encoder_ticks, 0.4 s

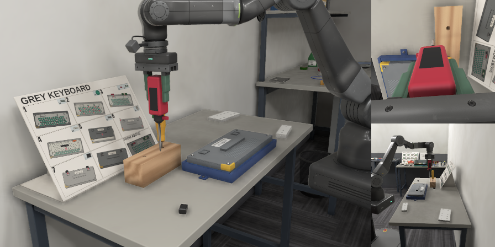R joints -63 46 43 0 91 134, 403 540 248, -1 0 -100, 94 34 -1, 42. Torso joints 424. Base. Camera -374 1085 448, 74 -61 -28, -64 -77 -2
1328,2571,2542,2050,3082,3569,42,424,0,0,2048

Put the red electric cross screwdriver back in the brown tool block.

1340,2657,2394,2050,3140,3589,28,424,0,0,2048
